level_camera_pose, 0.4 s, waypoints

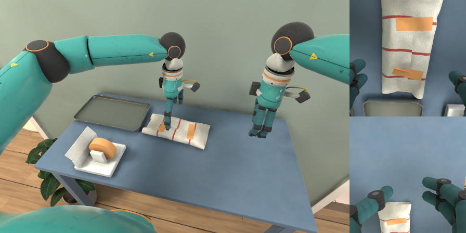R 231 381 362, -1 100 -2, -26 -3 -96, 41, tips 0 -30 145, 12 29 146, -12 29 147. L -6 439 481, 1 100 0, -25 1 -97, 118, tips 0 68 145, 12 -67 146, -12 -67 147. Base. Camera 539, 0 69 72, 100 0 0
R558595341499600498474497404041t500500500i500500500m500500500 L499610370501600500475501403118t500500500i500500500m500500500 B500500500

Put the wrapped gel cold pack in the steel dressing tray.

Ri500500501 L501609369501600500474500403118
